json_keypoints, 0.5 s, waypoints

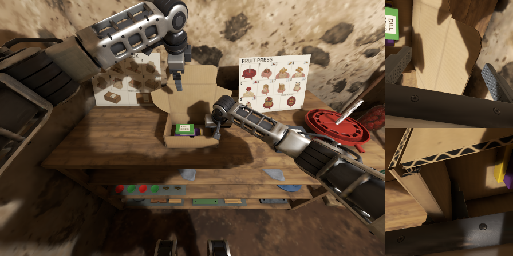R 565 -110 823, 35 0 -94, 0 100 0, 9. L 613 47 1080, 49 -1 -87, 87 0 49, 110. Base. Head 0 45. Camera 121 0 1281, 71 0 -71, 0 -100 0
{"right": {"points": [522.9, -110.8, 935.2, 565.5, -124.9, 823.0, 565.4, -96.0, 823.0]}, "left": {"points": [553.9, 47.7, 1184.0, 669.4, 47.0, 1111.5, 556.6, 47.1, 1047.7]}, "base": [0.0, 0.0, 0.000], "head": [-0.001, 0.786]}

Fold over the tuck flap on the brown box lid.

{"right": {"points": [523.6, -110.8, 932.1, 564.4, -122.7, 819.2, 564.4, -98.6, 819.2]}, "left": {"points": [552.5, 47.4, 1165.7, 650.4, 47.0, 1083.2, 572.4, 46.8, 1039.2]}}
